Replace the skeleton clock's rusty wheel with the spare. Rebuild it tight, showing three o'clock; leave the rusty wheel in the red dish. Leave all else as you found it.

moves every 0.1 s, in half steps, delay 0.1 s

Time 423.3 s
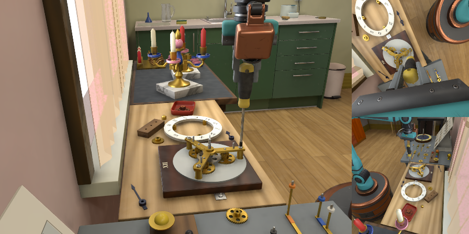C523 R539548409500600501599500487031

R500506502498556500500
R500506500500560500500
R500506500500560500500
R502506499500560500500
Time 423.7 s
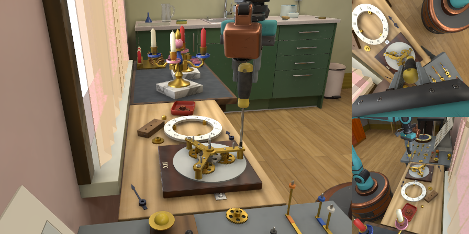C523 R539548409500600500592500461031

R503506501500560500500
R501506502500558500500
R500506500500540500500
R500506500500522500500
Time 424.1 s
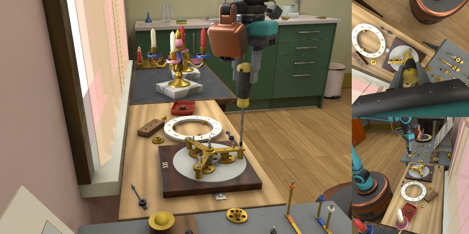C523 R539548409500600500570500428031

hold
R503506500
hold
R503506500500502500507
